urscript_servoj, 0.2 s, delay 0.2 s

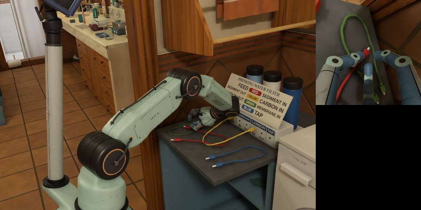R joints 0 54 64 -120 -73 113, 591 203 768, -7 83 -55, 84 36 42, 20, tips 0 -17 147, 17 10 146, -15 9 147. Torso joints 137. Base. Camera -432 -716 1487, 60 69 -41, 73 -68 -7
servoj([0.0083, 0.9449, 1.1229, -2.0909, -1.2721, 1.9639])
rq_move(219)
set_thumb([0.000, -0.017, 0.147])
set_index([0.017, 0.010, 0.146])
set_middle([-0.015, 0.009, 0.147])
set_torso([0.137])
set_base([0.000, 0.000, 0.0000])

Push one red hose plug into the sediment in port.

servoj([-0.0097, 0.9556, 1.1135, -2.1178, -1.2349, 1.9819])
rq_move(220)
